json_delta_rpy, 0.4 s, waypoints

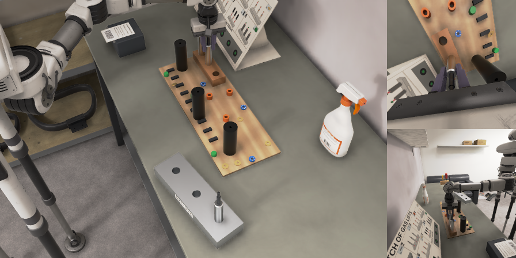R 844 175 121, -1 1 -100, -98 20 1, 23. Base. Camera 318 -953 1209, 23 58 -78, 91 -42 -4

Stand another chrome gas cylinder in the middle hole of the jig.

{"arm": {"position": {"x": -4.0, "y": -0.9, "z": 46.8}, "rotation": {"roll": -0.1, "pitch": 0.0, "yaw": 0.0}, "grip": 0.00}}
